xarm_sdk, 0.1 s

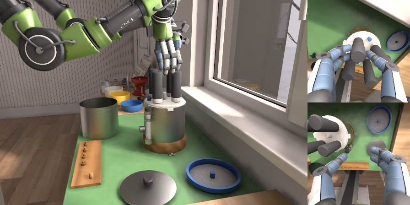R 624 -146 346, 11 5 -99, 10 -99 -4, 55, tips 0 -37 146, 12 35 146, -12 35 146. L 698 35 303, 0 0 -100, 30 -95 0, 32, tips 0 25 146, 12 -24 146, -12 -25 146. Base. Camera 450 -850 452, 18 94 -29, 98 -19 -1
right.set_servo_cartesian([624.5, -146.3, 345.5, -177.6, -6.4, 5.4])
right.set_gripper_position(369)
right.move_thumb(0.0, -36.5, 145.5)
right.move_index(11.5, 35.1, 146.3)
right.move_middle(-11.5, 35.4, 146.4)
left.set_servo_cartesian([698.4, 34.9, 303.5, 179.9, 0.1, 17.7])
left.set_gripper_position(217)
left.move_thumb(0.0, 24.7, 145.5)
left.move_index(11.5, -24.5, 146.0)
left.move_middle(-11.5, -24.9, 146.3)
base.move(0.0, 0.0, 0.0)

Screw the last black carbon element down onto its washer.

right.set_servo_cartesian([624.9, -146.5, 345.3, -177.6, -6.4, 5.4])
right.set_gripper_position(370)
right.move_thumb(0.0, -37.1, 146.0)
right.move_index(11.5, 35.1, 146.5)
right.move_middle(-11.5, 34.8, 146.8)
left.set_servo_cartesian([698.5, 35.0, 302.6, 180.0, 0.1, 17.0])
left.set_gripper_position(273)
left.move_thumb(0.0, 30.1, 145.5)
left.move_index(11.5, -30.5, 146.0)
left.move_middle(-11.5, -30.9, 146.3)
base.move(0.0, 0.1, 0.0)
